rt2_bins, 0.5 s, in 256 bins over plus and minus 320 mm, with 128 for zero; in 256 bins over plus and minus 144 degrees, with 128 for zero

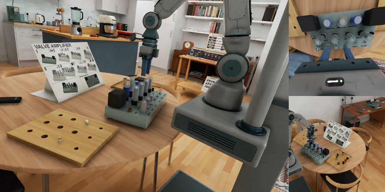R 396 122 939, 0 0 -100, 33 -94 -1, 44. Base. Camera -99 772 1128, 56 -75 -35, -77 -63 13

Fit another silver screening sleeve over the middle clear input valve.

0 164 88 123 128 128 128 154 128 128 128
